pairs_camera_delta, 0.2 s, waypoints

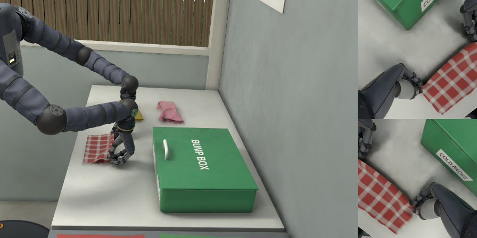R -255 145 1670, -72 66 22, 67 58 46, 0, tips 14 39 124, 21 54 126, 4 54 125, -13 51 122, -29 53 110. L -272 59 1869, -72 66 20, -69 -69 -21, 0, tips 15 -39 125, 22 -52 126, 3 -51 125, -12 -47 122, -28 -49 110. Base. Camera 832, 8 -92 -39

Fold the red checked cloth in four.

R: position x=-4 y=-2 z=-1 rotation rx=-0.1 ry=+0.1 rz=-0.2 grip=+20 thumb thumb_x=+1 thumb_y=-10 thumb_z=-1 index index_x=+0 index_y=+10 index_z=-1 middle middle_x=+0 middle_y=+11 middle_z=+0 ring ring_x=+1 ring_y=+13 ring_z=+0 little little_x=+1 little_y=+13 little_z=+0 | L: position x=+0 y=+0 z=+0 rotation rx=-2.3 ry=-1.0 rz=-0.1 thumb thumb_x=+1 thumb_y=-22 thumb_z=-9 index index_x=-2 index_y=+12 index_z=-5 middle middle_x=+1 middle_y=+5 middle_z=-3 ring ring_x=+0 ring_y=+0 ring_z=+0 | base forward=+0 left=+0 turn_left=+0.0
